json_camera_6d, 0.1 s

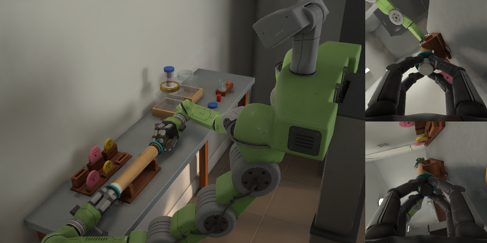R -91 89 1639, -44 55 -71, 24 84 49, 6, tips 20 -10 146, 18 12 147, -18 11 146, -18 -11 145. L -241 241 1379, 45 -45 77, -46 62 63, 9, tips 19 12 146, 18 -13 146, -18 -10 145, -18 10 145. Base. Camera 955, -2 -87 -50
{"right": {"position": [-0.091, 0.089, 1.639], "rotation": [-0.866, -0.044, 0.498, 0.240, 0.837, 0.492], "gripper": 0.006, "thumb": [0.020, -0.010, 0.146], "index": [0.018, 0.012, 0.147], "middle": [-0.018, 0.011, 0.146], "ring": [-0.018, -0.011, 0.145]}, "left": {"position": [-0.241, 0.241, 1.379], "rotation": [0.768, 0.637, -0.069, -0.459, 0.623, 0.633], "gripper": 0.009, "thumb": [0.019, 0.012, 0.146], "index": [0.018, -0.013, 0.146], "middle": [-0.018, -0.010, 0.145], "ring": [-0.018, 0.010, 0.145]}, "base": [0.000, 0.000, 0.000]}

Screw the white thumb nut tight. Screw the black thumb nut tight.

{"right": {"position": [-0.092, 0.089, 1.639], "rotation": [-0.866, -0.044, 0.499, 0.242, 0.835, 0.494], "gripper": 0.009, "thumb": [0.020, -0.012, 0.146], "index": [0.018, 0.014, 0.147], "middle": [-0.018, 0.013, 0.146], "ring": [-0.018, -0.013, 0.145]}, "left": {"position": [-0.240, 0.241, 1.379], "rotation": [0.768, 0.636, -0.070, -0.458, 0.623, 0.633], "gripper": 0.010, "thumb": [0.019, 0.012, 0.146], "index": [0.018, -0.013, 0.146], "middle": [-0.018, -0.011, 0.145], "ring": [-0.018, 0.010, 0.145]}, "base": [0.000, 0.000, 0.000]}
